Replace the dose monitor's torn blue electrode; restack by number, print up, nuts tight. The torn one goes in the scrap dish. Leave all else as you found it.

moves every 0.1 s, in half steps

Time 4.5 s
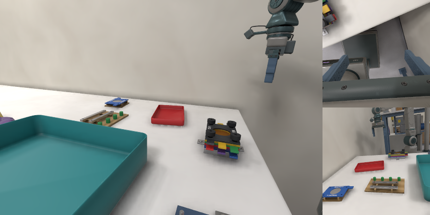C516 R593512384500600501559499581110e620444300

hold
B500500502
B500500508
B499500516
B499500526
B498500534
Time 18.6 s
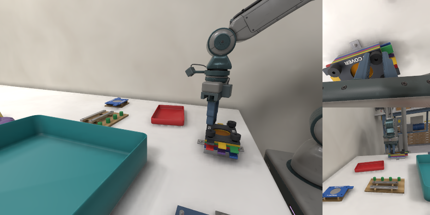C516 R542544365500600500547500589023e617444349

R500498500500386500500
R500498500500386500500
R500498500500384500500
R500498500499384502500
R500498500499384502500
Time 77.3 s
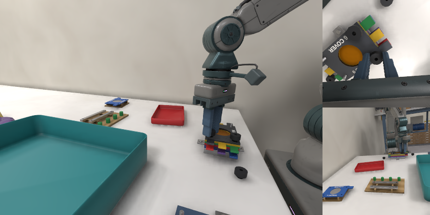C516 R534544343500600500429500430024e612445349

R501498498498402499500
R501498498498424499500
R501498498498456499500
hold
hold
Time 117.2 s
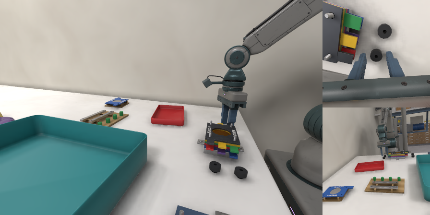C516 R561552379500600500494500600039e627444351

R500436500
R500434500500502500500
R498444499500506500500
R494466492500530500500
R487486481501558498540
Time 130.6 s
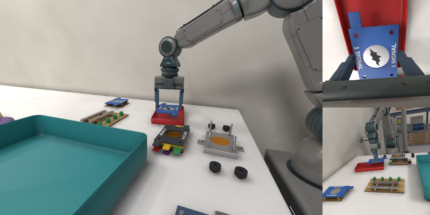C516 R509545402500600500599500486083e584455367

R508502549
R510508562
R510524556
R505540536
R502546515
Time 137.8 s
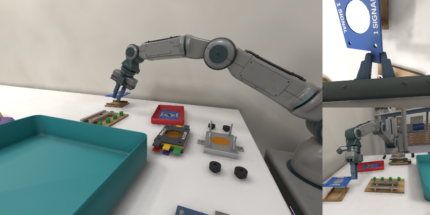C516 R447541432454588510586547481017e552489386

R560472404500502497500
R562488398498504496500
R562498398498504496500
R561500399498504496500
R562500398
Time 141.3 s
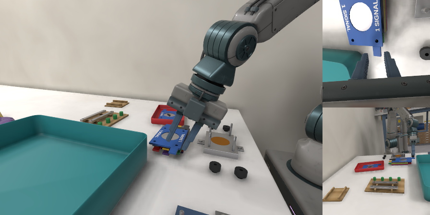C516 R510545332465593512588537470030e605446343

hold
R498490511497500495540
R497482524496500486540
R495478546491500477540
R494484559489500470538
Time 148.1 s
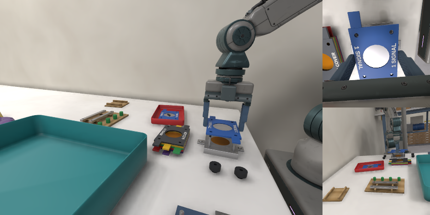C516 R545543352500600500595500468083e623444350

R498500499
hold
hold
R500504500
R500508500
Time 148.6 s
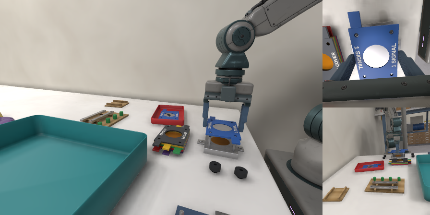C516 R545544352500600500595500468083e623444350

R500512500
R500512500
R500512500
R502510501
R502512501
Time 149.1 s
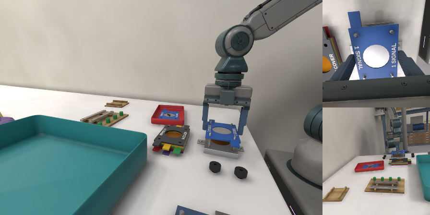C516 R545546352500600500595500468083e621444350

R500500500500500500500
hold
hold
hold
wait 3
R502500501
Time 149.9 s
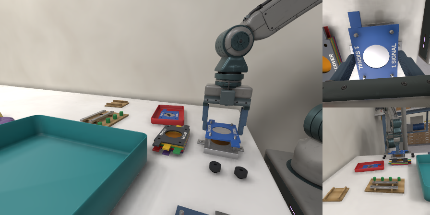C516 R545546352500600500595500468083e621444350

R503500503
R502500504
R499500502
R500502500
R501502498
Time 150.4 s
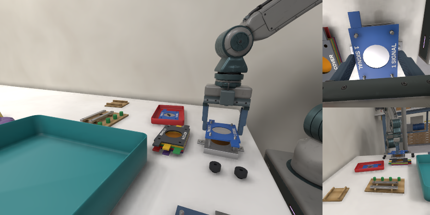C516 R545546352500600500595500468083e621444350

hold
hold
R500504500
R500508500500500500500
R500510500
R500510500
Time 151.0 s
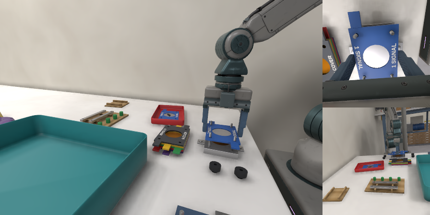C516 R545547352500600500595500468083e621444350

R500510500
R500510500
R500510500
R502510501
R502510501
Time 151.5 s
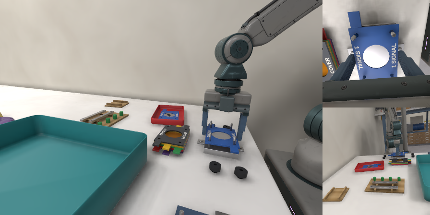C516 R545550352500600500595500468083e619444350

R500510500
R500510500
R500510500
R500510500
R500510500
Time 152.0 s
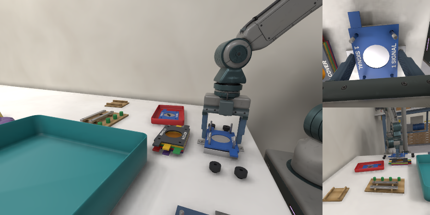C516 R545553352500600500595500468083e617444350

hold
hold
R500504500500500500515
hold
hold
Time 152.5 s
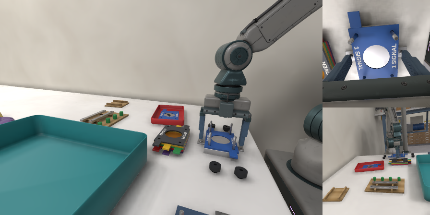C516 R545554352499600500595501468098e617444350

hold
R500496500
R500486500
R500470500
R500448500
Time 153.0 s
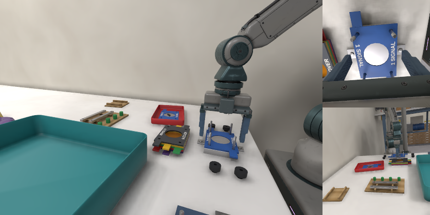C516 R545550352500600500595500468098e619444350

R500434500
R497442500
R490460502
R465480507
R440492511
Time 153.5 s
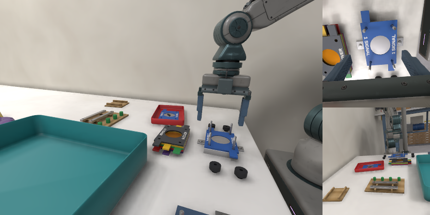C516 R541539353499600500595501468098e623444350

R409502516
R392504520
R387512521
R396522518
R423528515
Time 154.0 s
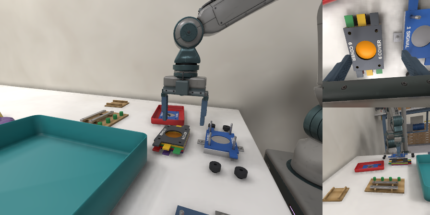C516 R515542357500600500595500468098e598448349

R451528510
R478518504
hold
hold
hold
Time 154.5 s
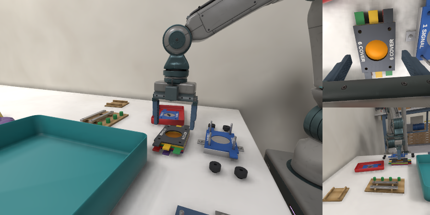C516 R511545358500600500595500468098e591450349

hold
R500514500
R500530500
R500542500
R500542500
R500538500
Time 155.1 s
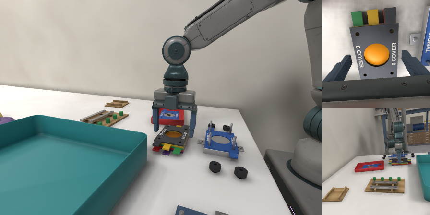C516 R511552358500600500595500468098e588451349

R503536500
R503524500
hold
R500500500
hold
hold
R500500500500500500472
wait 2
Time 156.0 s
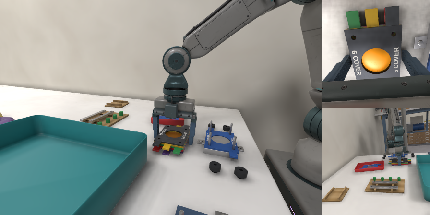C516 R511557358500600500595500468098e586452349

hold
hold
hold
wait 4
R500492500
R500484500
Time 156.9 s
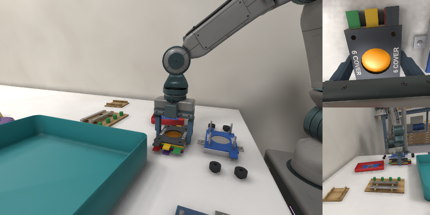C516 R511556357500600500595500468084e586452349

R500470500
R500456500
R503442500
R513436498
R536442495
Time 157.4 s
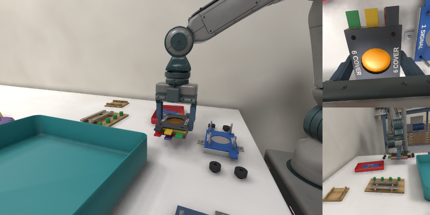C516 R513544357500600500595501468084e591450349

R563452489
R590468483
R602480480
R606494481
R599500483
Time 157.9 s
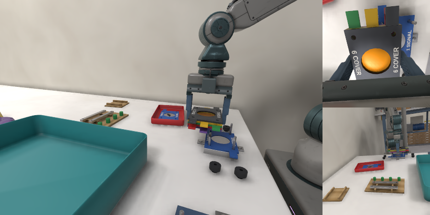C516 R536539353499600500595501468084e614444349

R577508485
R552512489
R522510496
R508504499
hold
hold
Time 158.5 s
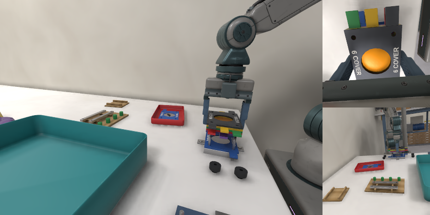C516 R545541352500600500595500468084e624444350

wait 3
R500502500498498499500
R500506500
R500510500500500500500
R500510500
R500510500
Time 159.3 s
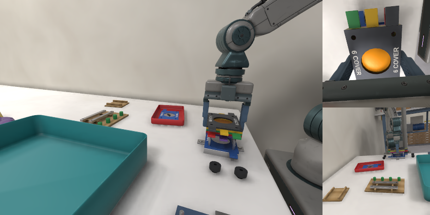C516 R545543352500600500595500469084e623444350

R500510500
R500510500
R500510500
R500510500
R502508501
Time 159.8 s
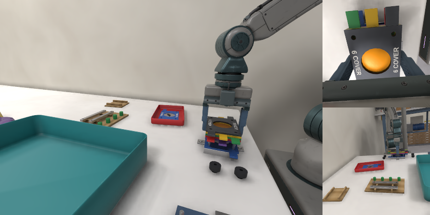C516 R545546352500600500595500469084e621444350

R502508501
R500510500
R500510500
R500510500
R500508500
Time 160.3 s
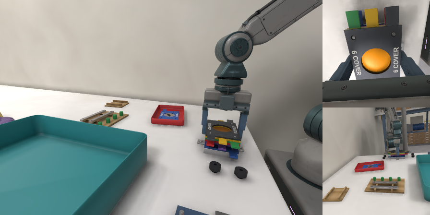C516 R545549352500600500595500469084e619444350

R500510500
R500510500
R500510500
R500506500
hold
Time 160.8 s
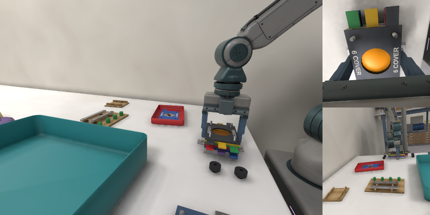C516 R545552352500600500595500469084e618444350

R500502500
hold
hold
R500498500
hold
hold
hold
R500500500500500500510
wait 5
R500488500
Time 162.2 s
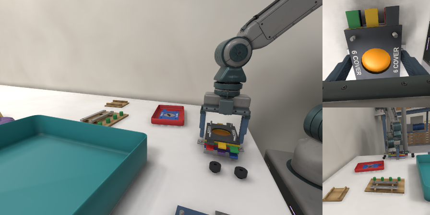C516 R545552352500600500595500469094e618444350

R502474501
R502452501
R502440501500498500500
R500450503500488500500
R503470508500470500500
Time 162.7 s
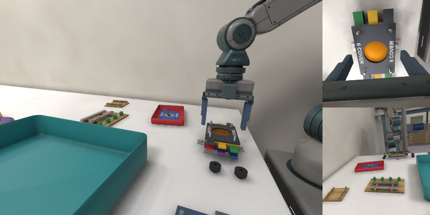C516 R545542352500600500595500470094e624444350

R508488518498438499500
R518496529500408500460
R527500542500388500460
R533500553500382500462
R537500564498380499500
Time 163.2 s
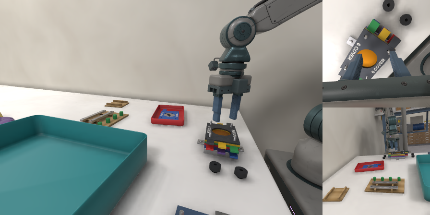C516 R550539360500600500589500546040e629444351

R540500567498380499500
R539500565500380500500
R535500560500380500500
R529502549500382500500e523504520
R522506538500388500500
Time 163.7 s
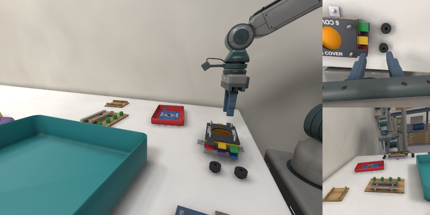C516 R559540376500600500506500600038e636445355

R514522523500416500500
R508538512500450500500
R502544504500478500500
R502534501
R500518500
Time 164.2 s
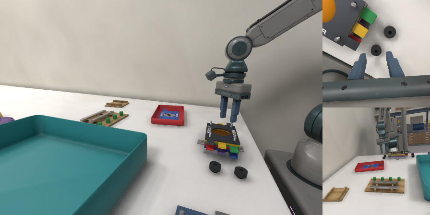C516 R561547379500600500465500594038e633445356

hold
R502500501
hold
R500500500
R498508499
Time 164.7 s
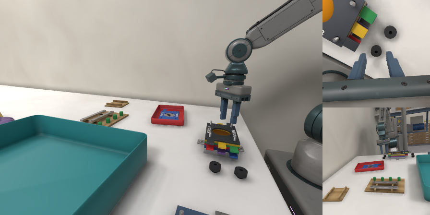C516 R561548379500600500465500594038e633445356

R498524499
R500536500
R502540501
R500530500
R500516500
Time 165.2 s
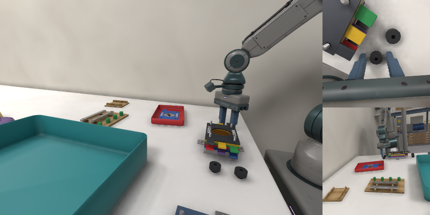C516 R560556379500600500465500594038e626444355

hold
hold
R500500500500500500475
hold
hold
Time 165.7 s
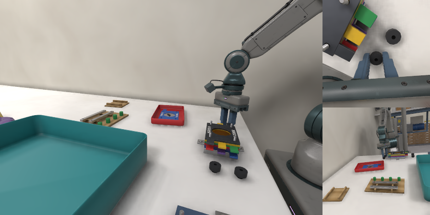C516 R561556379500600500465500594024e626444355

hold
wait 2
R500488500500480500500
R500474500500458500500
R498454499500428500500
R495440496500406500500
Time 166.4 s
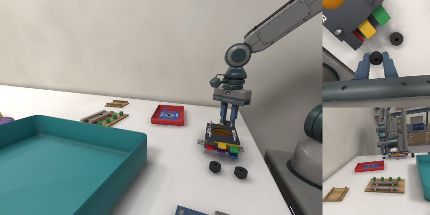C516 R560550379500600500435500576024e630444356

R485434490500392500500
R473440482500388500500
R453462469498386499500
R440482459498386499500
R434496453498386499500
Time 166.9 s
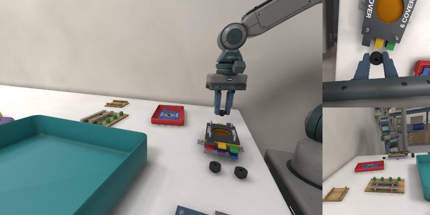C516 R551540372501600500401501488024e630444357

R437498456499388502500
R450500467497388503500
R467502477499392502500
R484506488499414502500
R495510496500438500500
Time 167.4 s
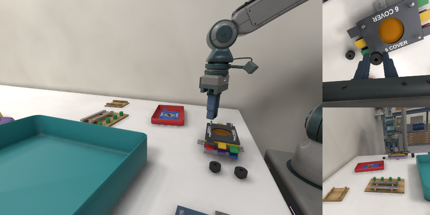C516 R541540365500600500444500417024e620444353

R500508500500468500500
R502504501500488500500
hold
hold
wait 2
R499500502
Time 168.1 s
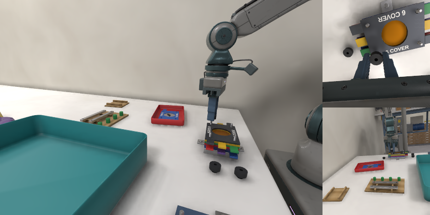C516 R541541365500600500452500412024e620444353

R499504502500506500500
R499508502500518500500
R500512500500526500500
R500512500500530500500
R500512500500530500500
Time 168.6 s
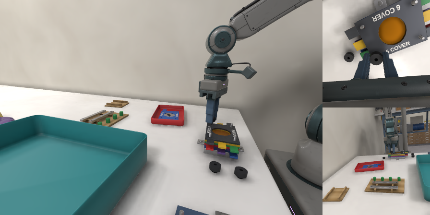C516 R541543365500600500437500422024e618444352

R500512500500530500500
R500508500500524500500
R500500500500498500500
hold
hold
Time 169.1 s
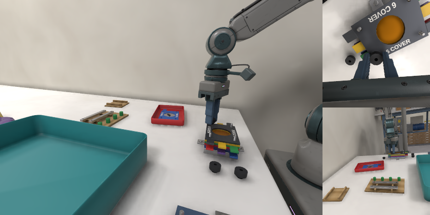C516 R541544366500600500432500427024e618444352

hold
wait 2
R498500499500526500504
R498500499500556500500
R498500499500588500500
R498500499500606500500
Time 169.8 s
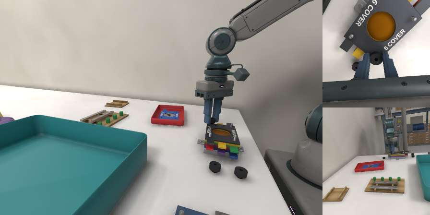C516 R541544366500600500408500462024e618444352

R498500499502618501500
R498500499503622500500
R498500499501622498500
R498500499500620500500
R498500499500620500500
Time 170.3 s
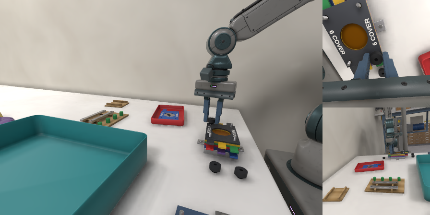C516 R542544366500600500420500560024e618444352

R498500499500622500500
R498500499500622500500
R497500500501622498500
R497500500501620498500
R497500500503620500500
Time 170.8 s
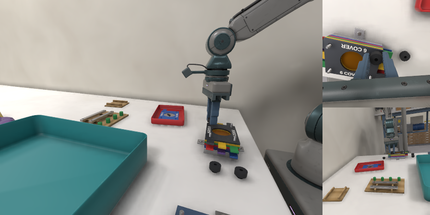C516 R542544365501600500511500599024e617444352

R497500500502622501500
R497500500502622501500
R497500500502622501500
R497500500503620500500
R497500500503620500500
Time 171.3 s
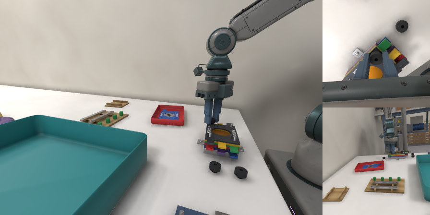C516 R542544365500600500591500541024e618444352

R497500500503622500500
R497500500503622500500
R497500500501622498500
R499500502500620500500
R499500502502620501500
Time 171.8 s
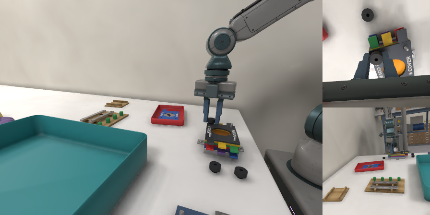C516 R541544365500600500581500442024e618444351

R499500502503622500500
R499500502503618500500
R500500500500602500500
R500500500500578500500
R500500500500546500500
